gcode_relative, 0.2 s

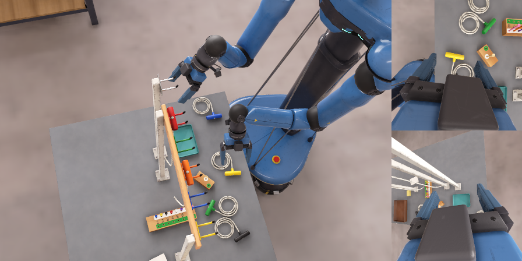R 559 -177 371, 67 -1 -74, -22 -95 -20, 94. L 462 114 104, 29 50 -81, 88 -48 2, 94. Base. Camera 969 379 1804, -24 -25 -94, -82 57 6

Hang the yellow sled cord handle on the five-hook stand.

T1 G91 G1 X-1.6 Y-21.0 Z-28.2 A1.6 B4.4 C-1.0 S94.0
T2 G91 G1 X2.7 Y3.5 Z-17.5 A0.0 B1.2 C-0.4 S94.0
